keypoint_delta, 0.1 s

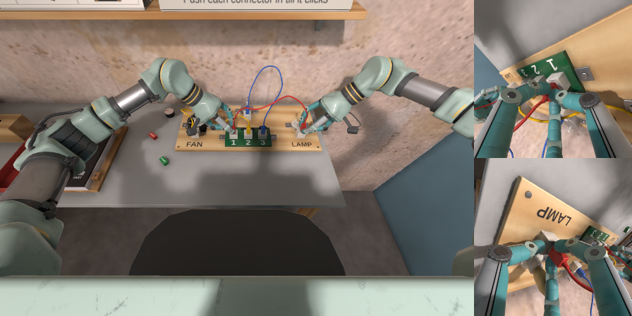R 230 463 452, -58 81 -1, -81 -58 0, 17, tips 0 -21 145, 14 3 145, -13 5 144. L -23 454 444, 62 79 0, -79 62 0, 4, tips 0 2 142, 14 -4 146, -13 -4 146. Base. Head 0 54. Camera 514, 0 82 58, 100 0 0

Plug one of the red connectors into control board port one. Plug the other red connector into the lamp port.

R499495500490491499513508499t500500500i485497493m514496493 L500500500489508500513489500t500485490i470514478m530515477 B500500500 E499499
